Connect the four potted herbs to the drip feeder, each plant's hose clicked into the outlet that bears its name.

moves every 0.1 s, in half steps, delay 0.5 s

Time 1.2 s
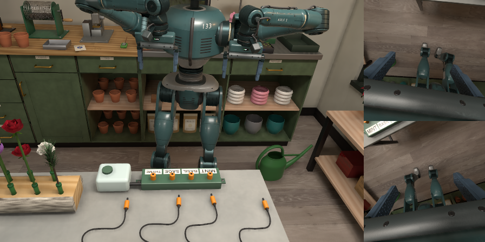C534 R482600480500600500400500509110e418551518 L558608483500600500400500508110e626561514

hold
R500494500 L500494500
R500480500e500482500 L500480500e500482500
R500464500e500464500 L500464500e500464500
R500452500e500454500 L500452500e500454500
R500450500e502454500 L500450500e500454500
R500454500e500456500 L500454500e500456500
R500464500e498458500 L500464500e500458500
R500482500e498472498 L500482500e502472500
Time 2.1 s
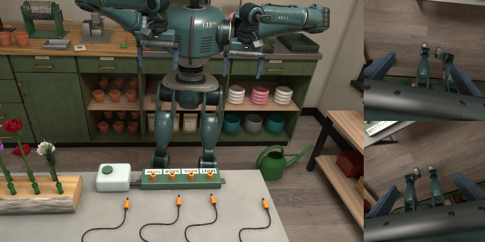C534 R482595480501600500400501509110e418547518 L558603483500600500400500508110e626557514

hold
hold
hold
hold
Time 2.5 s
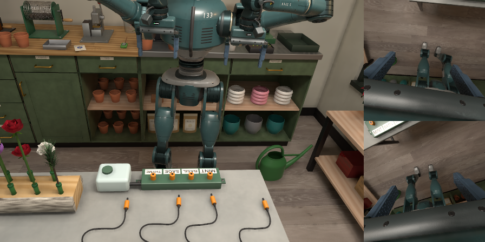C534 R482586480501600500400501509110e418539518 L558594483500600500400500508110e626549514

hold
B502498501
B507495502
B513490504
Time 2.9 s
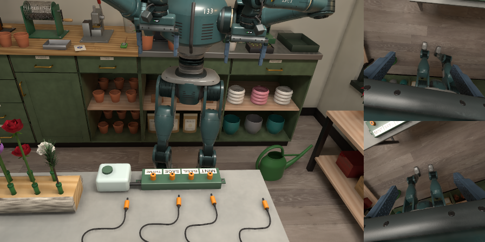C534 R482585480500600500400500509110e418536518 L558593483500600500400500508110e626546514

B519484506
B524479508
B529475509
B534472511
B538469512
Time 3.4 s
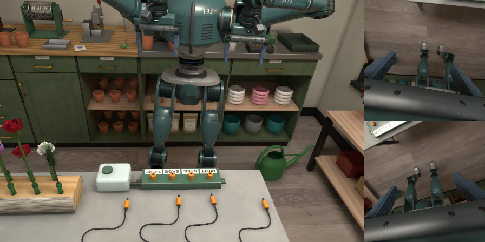C534 R482585479500600500400500508110e417536516 L558593482500600500400500508110e625546513

B542467513
B544465514
B544464514
B544464514
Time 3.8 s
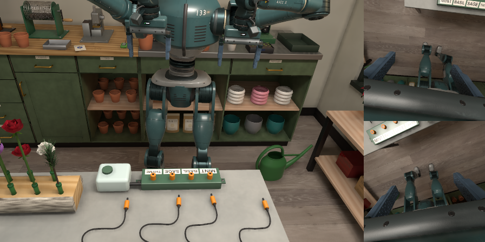C534 R473585467500600500400500506110e406536500 L549593472500600500400500505110e615546503

B544464514
B543465514
B541467514
B538470512
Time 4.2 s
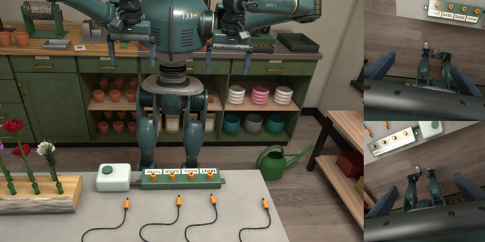C534 R462585448500600500400500502110e393536478 L537593456500600500400500501110e601546490

B534472511
B529476509
B524480508
B519484506
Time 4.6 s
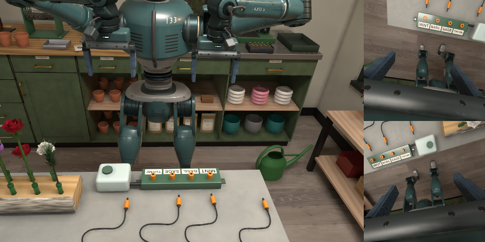C534 R452585430500600500400500498110e384536461 L527593442500600500400500498110e591546479

B513489504
B507495502
hold
hold
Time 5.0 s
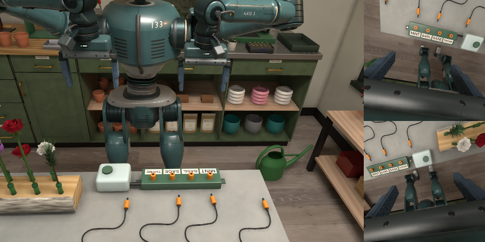C534 R443585414501600500400501495110e375536443 L518593428500600500400500494110e581546468

hold
hold
hold
hold
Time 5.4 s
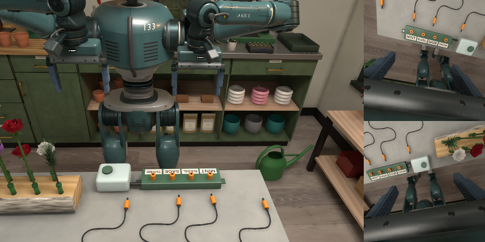C534 R440585407501600501400501493110e371536435 L514593422500600500400500493110e577546463

hold
L489514495502500500460
L475528487504500501460
L463544477506500501460
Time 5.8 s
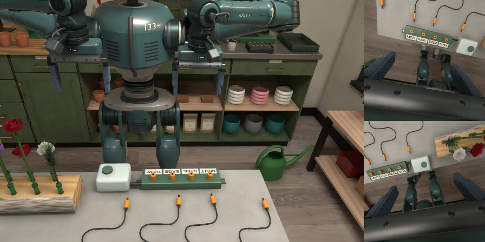C534 R440585408500600500400501493110e371536435 L515593422500600500400500493110e577546463

L453556472506500501460
L446570467506502501460
L440578462506502501466
L438582462506500501500e443524438
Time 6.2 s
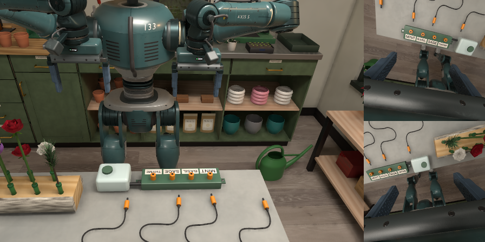C534 R440585408500600500400500493110e371536435 L512596421500600502400500493096e576546460

L438584462506500501500e439526442
L438584462506500501500
L440586462508500503500
L442588462506500503500
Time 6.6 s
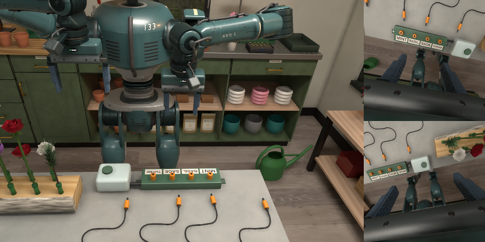C534 R440585408500600500400500493110e371536435 L503608415500600506400500494064e569548451

L444590465506502501500
L444590467506502501500e428552465
L446590467506500501500
L448592467506500501500
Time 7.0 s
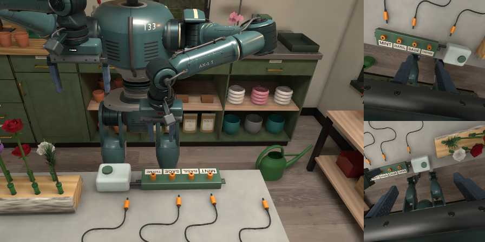C534 R440585408500600500400500493110e371536435 L488629406499599512400500494044e552558435

L451594470506500501500
L457592474506500501500
L462588481506500503500
L471576488504500502500
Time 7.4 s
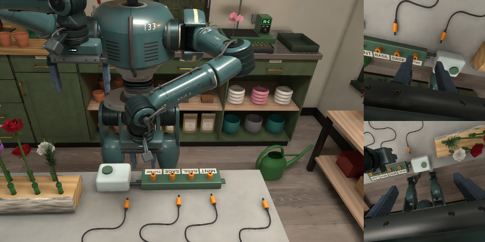C534 R440585408500600500400500493110e371536435 L476648399499598518400500495044e537570427

L481562494504500501500e453542508
L490542499
L498526502502500500500
hold
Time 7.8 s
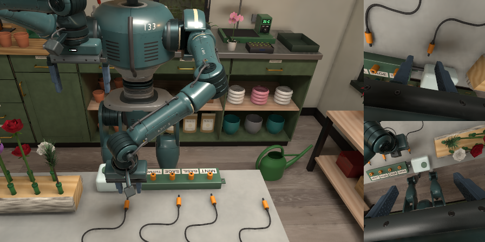C534 R440585408500600500400500493110e371536435 L467668394499597523400500495044e521586425

L500502500
hold
hold
L500500502500500500490
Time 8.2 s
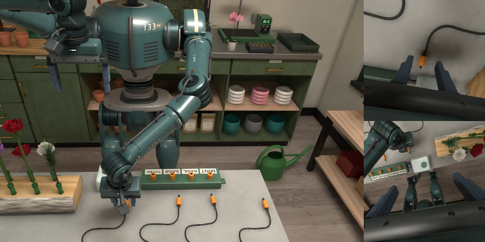C534 R440585408500600500400500493110e371536435 L464678393499597526400500495044e514594427

L501504504
L501508504
L501510506
L501508508
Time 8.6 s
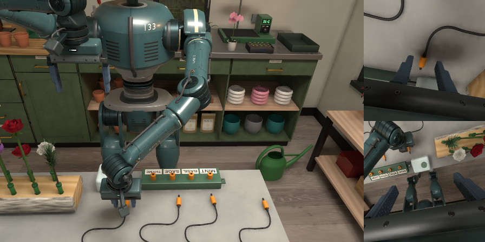C534 R440585408500600500400500493110e371536435 L464679393499597526400500495044e513594427

L501508508
L501510506
L499510504500498500500
L499510504
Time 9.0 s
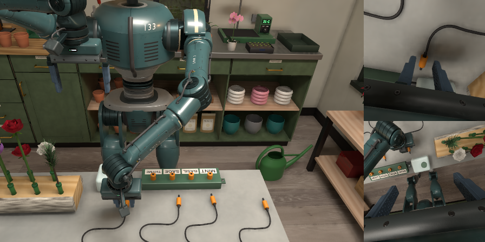C534 R440585408500600500400500493110e371536435 L464680394499597526400500495034e514594427

L499512504
L499512504
L499510504
L500510502
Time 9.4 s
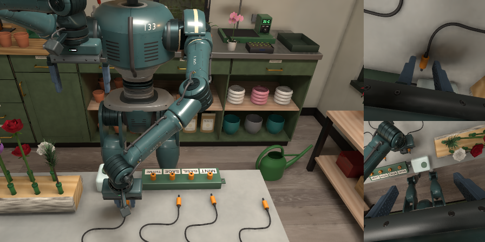C534 R440585408500600500400500493110e371536435 L464682396498597526400500494034e515595427

L500512500
L500512500
L500500500
hold
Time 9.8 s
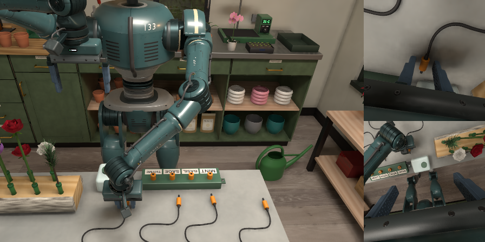C534 R440585408500600500400500493110e371536435 L464684397498597526400500494034e514597428

hold
hold
hold
hold
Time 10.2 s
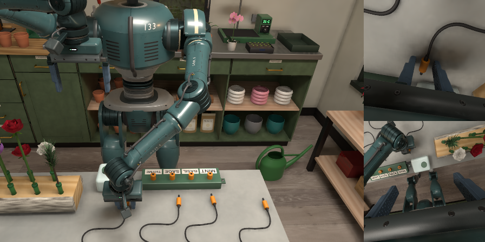C534 R440585408500600500400500493110e371536435 L464685397499597525400500494034e514597428

L500500500500500500466
hold
hold
hold
hold
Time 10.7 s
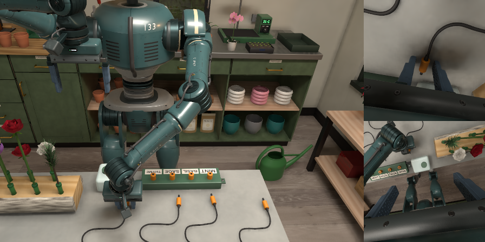C534 R440585408500600500400500493110e371536435 L464685397498597526400500494034e514597428

hold
hold
hold
L501488496492500499500
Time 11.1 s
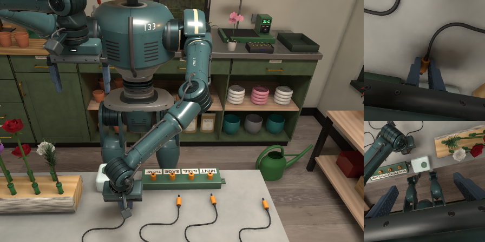C534 R440585408500600500400500493110e371536435 L464685397499597526400500494015e514597428

L501472492480500499500
L503456490470500498500
L507446491464500497500
L511434495462500497500
L518428502462498497500e541414497
L531432512462498497500
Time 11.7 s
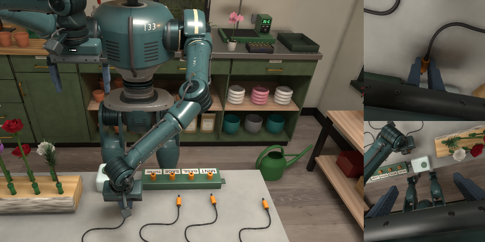C534 R440585408500600500400501493110e371536435 L464683396499598521400500494014e518594427

L546442520462500497500
L555458527462500497500
L563468530462500497500
L568476533460498497500
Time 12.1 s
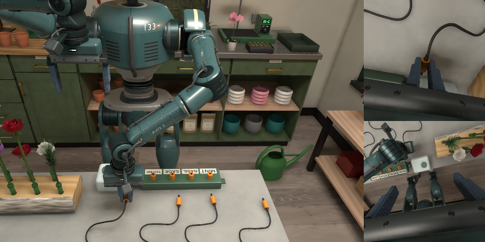C534 R440585408501600500400501493110e371536435 L465673395500600498400500494014e525583425

L571482531460498497500e558504519
L569488531460500497500e568536523
L569492529462500497500e575560530
Re500494500 L571494529460500497500e580574540
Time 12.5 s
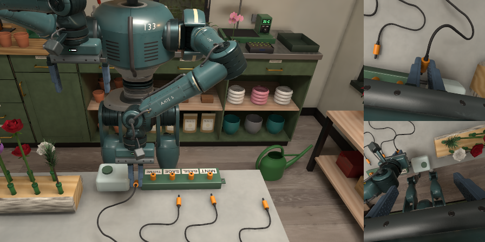C534 R440585408501600500400501493110e371536435 L476659399502594466400500494014e539565428

L571496531460500497500e576578550
L570500533460498497500e573582560
L568502533458498499500e568576567
L564508534458500497500e559574574
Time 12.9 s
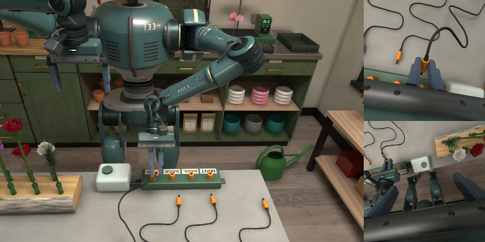C534 R440585408501600500400501493110e371536435 L491655406504580440400500494014e553571434

L554516535460500497500e544570570
L537524529462500497500e521570555
L520528519466500498500e503566539
L507524509476500499500e495550524
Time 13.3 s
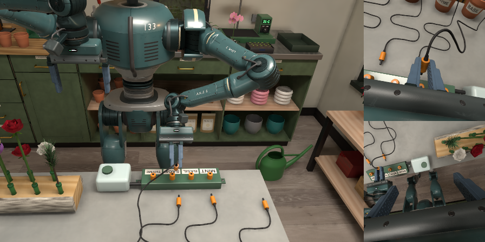C534 R440585408501600500400501493110e371536435 L504655413505562422400500493014e566584443

L501516504484500498500e494532513
L500508500492500499500
hold
hold
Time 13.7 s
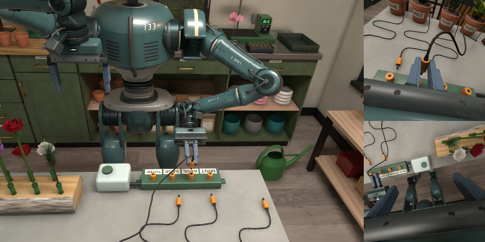C534 R440585408501600500400501493110e371536435 L516659421507534406400500493014e575602459

hold
L494500501
L490500503e499512508
L494502503e502514514
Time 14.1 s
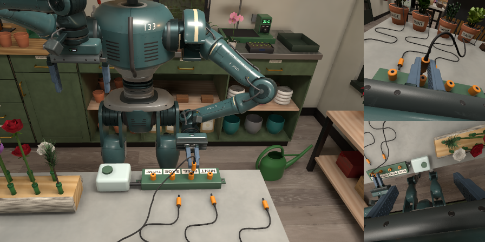C534 R440585408500600500400501493110e371536435 L517662422507524403400500493014e574607461

L500506502e504510515
L500510500e502510512
L500514500e502512512
L500518502502500500500e502512514
L502520502e502510512
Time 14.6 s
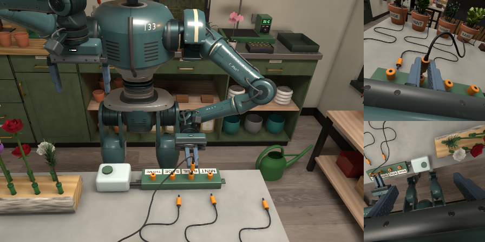C534 R440585408500600500400500493110e371536435 L516662422507524403400500493014e574608461

Le501506508
hold
L500506500504500501500
hold
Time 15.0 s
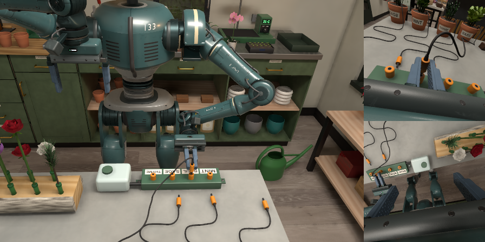C534 R440585408500600500400500493110e371536435 L516664422507524403400500493014e574610464

hold
hold
L502512502
L502518502504500501500e503508510
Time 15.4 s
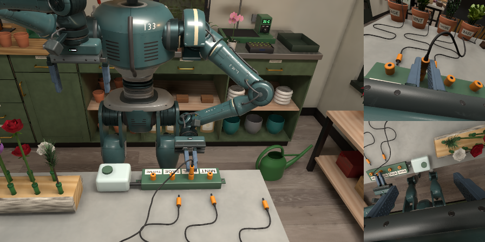C534 R440585408500600500400501493110e371536435 L516666422507524403400500493014e575612466

L502524502508500501500e504510515
L502528502e504508513
L501532504510502499500e501508510
L503536504e498506504
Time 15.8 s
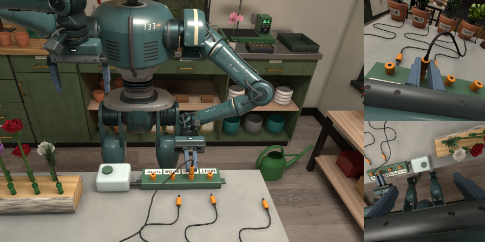C534 R440585408500600500400500493110e371536435 L516666422507525403400500493014e575612466

L503530504
hold
hold
L502522502508500499500
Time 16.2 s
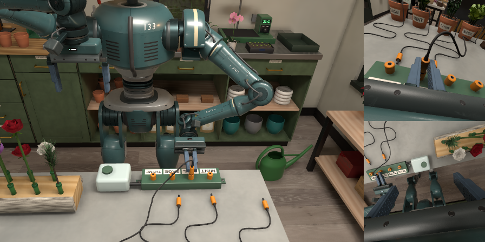C534 R440585408501600500400501493110e371536435 L516667422507525403400499493014e575614468

L500512500504500501500
L500504500502500500500
L500498498500500500500e503502508
L500496498
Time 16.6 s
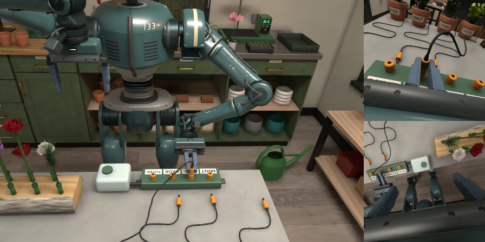C534 R440585408501600500400501493110e371536435 L516668422507524403400499493014e575614468

hold
hold
L500496498498500500520
L500498498
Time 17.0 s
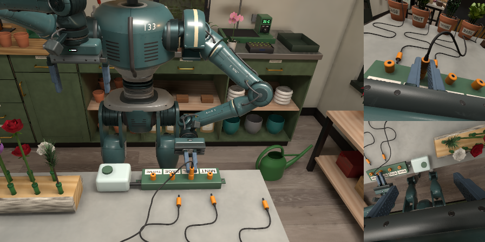C534 R440585408500600500400500493110e371536435 L516668422507524403400500493014e575614468

L500502502
L499502504
L499496510508500501500
L496490516518500502500
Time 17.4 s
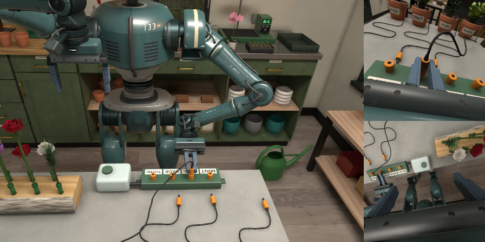C534 R440585408500600500400500493110e371536435 L516667422507524403400500493020e576614469

L494480519526500501500
L492470519532502502500
L487460508536502503500
L481452490536502503500e511454479
